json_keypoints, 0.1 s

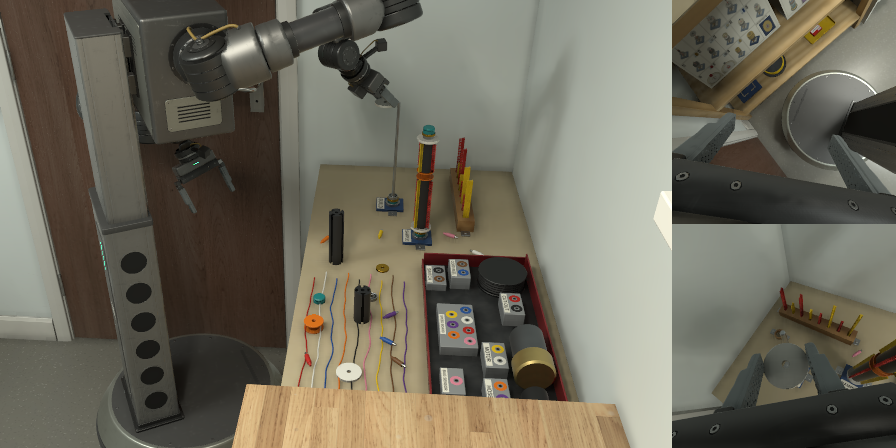R 553 -78 1099, 70 16 -70, 22 -98 0, 49. L 134 105 807, 30 -34 -89, -95 -18 -25, 110. Base. Camera -273 -1612 1814, 35 77 -53, 91 -41 1
{"right": {"points": [468.9, -96.4, 1182.2, 545.4, -43.8, 1098.6, 560.5, -111.6, 1098.6]}, "left": {"points": [97.7, 146.4, 914.0, 72.1, 93.4, 790.9, 195.7, 116.8, 823.7]}, "base": [0.0, 0.0, 0.000]}

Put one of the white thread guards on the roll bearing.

{"right": {"points": [474.3, -96.7, 1183.9, 551.5, -46.9, 1100.5, 565.4, -108.7, 1100.5]}, "left": {"points": [97.8, 146.7, 913.9, 72.2, 93.6, 790.9, 195.7, 117.1, 823.6]}}
